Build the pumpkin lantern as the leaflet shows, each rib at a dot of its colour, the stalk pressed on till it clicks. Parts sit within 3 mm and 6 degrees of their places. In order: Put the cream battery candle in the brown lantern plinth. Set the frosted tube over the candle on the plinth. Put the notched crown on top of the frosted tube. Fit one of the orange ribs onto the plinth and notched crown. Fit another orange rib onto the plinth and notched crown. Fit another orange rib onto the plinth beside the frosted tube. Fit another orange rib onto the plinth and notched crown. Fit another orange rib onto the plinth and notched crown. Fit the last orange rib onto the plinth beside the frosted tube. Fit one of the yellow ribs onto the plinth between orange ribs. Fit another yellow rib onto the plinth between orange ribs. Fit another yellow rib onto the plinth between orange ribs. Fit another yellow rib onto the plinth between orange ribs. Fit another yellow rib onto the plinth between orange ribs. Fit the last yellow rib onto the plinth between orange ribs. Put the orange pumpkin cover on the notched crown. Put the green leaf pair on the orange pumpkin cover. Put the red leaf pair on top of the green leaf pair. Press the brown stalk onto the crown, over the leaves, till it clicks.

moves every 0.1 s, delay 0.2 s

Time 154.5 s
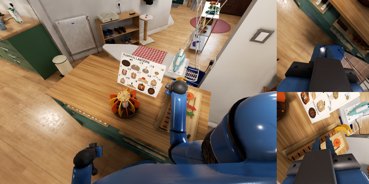C552 R553659377501582558557452567022e550652275 L438699288495593537599500515021e456644185

B486492548
B490494535
B494497520
hold
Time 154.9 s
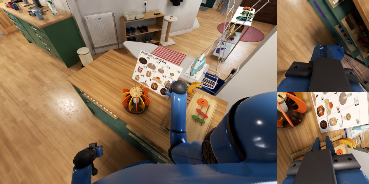C552 R553659377501582558557452567022e550652275 L438699288495593537599500515021e454644186

hold
hold
hold
hold
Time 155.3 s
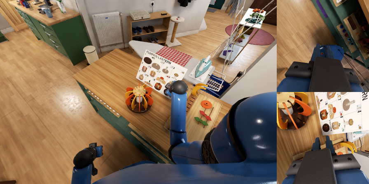C552 R553659377501582558557452567022e550652274 L438699288495593537599500515021e454644187

hold
R500500499 L500501499
R500505500e500505500 L500505500e500505500
R500511501e500511500 L500510500e500511500
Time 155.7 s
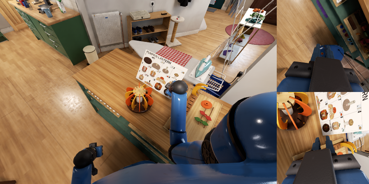C552 R553659377501582558557452567022e550652274 L438699288495593537599500515021e453644187

R500516501e500517501 L500516501e500517500
R500520500e500520500 L500521500e500520500
R500525499e500521498 L500525500e500521500
R500524499e500521498 L500524500e500520500
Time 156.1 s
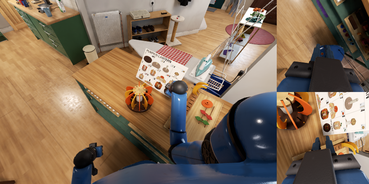C553 R553660377501582558557452567022e550653274 L438700288495593537599500515021e454645187

R500522500e500520499 L500522500e500520500
R500519500e500520500 L500519500e500520500
R500519500e500520500 L500518500e500520500
R500520500e500520500 L500519500e500520500
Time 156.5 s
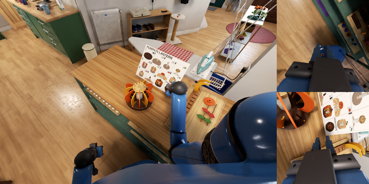C552 R553661377501582558557452567022e550653273 L438701288495593537599500515021e453645187

R500521500e500520500 L500521500e500520500
R500519500e500520501 L500519500e500520500
R500518500e500520501 L500518500e500520500
R500518500e500520501 L500519500e500520500
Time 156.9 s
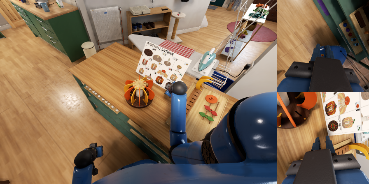C553 R553661377501582557557452567022e550653273 L438701288495593537599500515021e453645187

R500520500e500520500 L500521500e500520500
R500520500e500520500 L500519500e500520500
R500520500e500520500 L500519500e500520500
R500519500e500520500 L500519499e500520500
